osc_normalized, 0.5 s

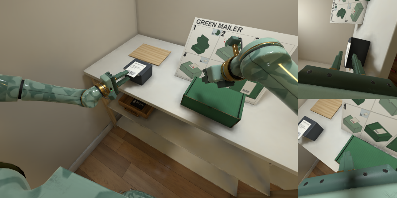R 596 -66 153, 52 32 -79, 52 -85 0, 0. L 592 288 77, 90 -44 0, 1 1 -100, 30. Base. Camera 179 25 474, 60 21 -77, 33 -94 0

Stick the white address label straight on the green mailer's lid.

[0.000, 0.000, 0.000, 0.000, 0.000, 0.000, 1.00, 0.042, -0.015, -0.001, 0.000, 0.000, 0.000, 0.45, 0.000, 0.000, 0.000]
